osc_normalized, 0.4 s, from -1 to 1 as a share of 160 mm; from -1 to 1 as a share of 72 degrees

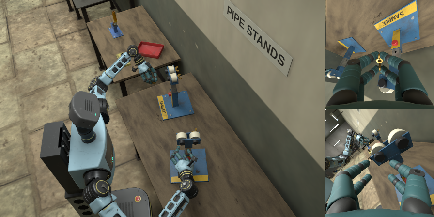R 463 -37 1056, 1 98 -21, 81 -14 -58, 41, tips 19 -28 131, 19 29 131, -19 28 131, -19 -28 131. L 379 512 1028, 42 -42 -81, 50 85 -18, 0, tips 19 6 130, 19 -8 131, -19 -7 130, -19 7 130. Base. Camera 375 -831 2375, 2 64 -77, 99 -13 -8

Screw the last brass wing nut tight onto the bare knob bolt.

[0.022, -0.020, -0.009, -0.044, -0.244, 0.009, 0.26, 0.000, 0.000, 0.000, 0.000, 0.000, 0.000, 0.000, 0.000, 0.000, 0.000, 0.000, 0.000, 0.159, -0.539, 0.325, -0.318, 0.094, 0.147, 1.00, 0.000, 0.000, 0.000, 0.000, 0.000, 0.000, 0.000, 0.000, 0.000, 0.000, 0.000, 0.000, 0.000, 0.000, 0.000]
